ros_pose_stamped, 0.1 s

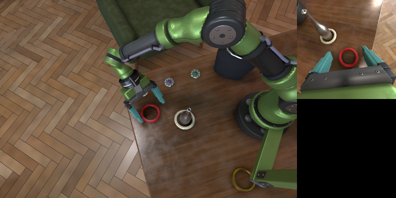R 358 172 57, -61 21 -77, 33 94 0, 94. Camera 230 342 675, 23 -30 -93, -88 -48 -6
pose: {position: {x: 0.3579, y: 0.1717, z: 0.0570}, orientation: {x: -0.156, y: -0.926, z: -0.057, w: 0.338}}
gripper: {position: 0.0940}

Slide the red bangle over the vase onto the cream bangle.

pose: {position: {x: 0.3578, y: 0.1717, z: 0.0310}, orientation: {x: -0.156, y: -0.926, z: -0.058, w: 0.338}}
